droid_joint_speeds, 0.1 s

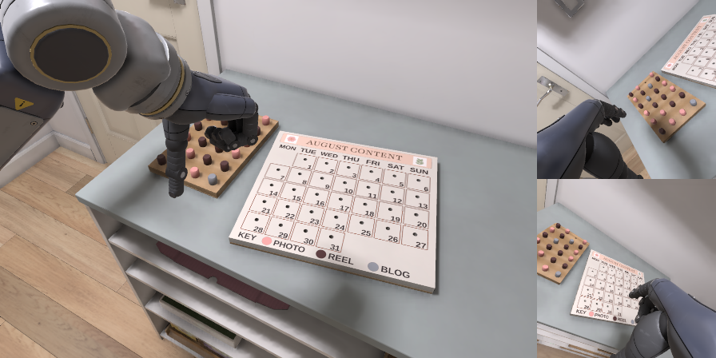R joints -59 58 61 116 -45 -97 -32, 470 -141 1052, 0 0 -100, 100 0 0, 72, tips 15 -12 123, 16 105 124, 6 44 74, -10 40 67, -21 39 60. L joints 4 31 -2 108 2 -103 -1, 512 206 1007, 0 0 -100, -100 0 0, 96, tips 15 12 123, 21 -106 124, 4 -106 125, -13 -107 122, -28 -104 102. Torso joints 619. Base. Camera 248 -410 1353, 54 45 -70, 62 -79 -3

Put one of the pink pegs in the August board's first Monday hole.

[-0.01, 0.00, 0.00, 0.02, -0.01, -0.01, 0.00, 0.25, 0.000, 0.000, 0.000, 0.000, 0.000, 0.000, 0.000, 0.000, 0.000, 0.000, 0.000, 0.000, 0.000, 0.000, 0.000, 0.00, -0.01, 0.00, 0.02, 0.00, -0.01, 0.00, 0.00, 0.000, 0.000, 0.000, 0.000, 0.000, 0.000, 0.000, 0.000, 0.000, 0.000, 0.000, 0.000, 0.000, 0.000, 0.000, 0.000, 0.115, 0.038, 0.38]
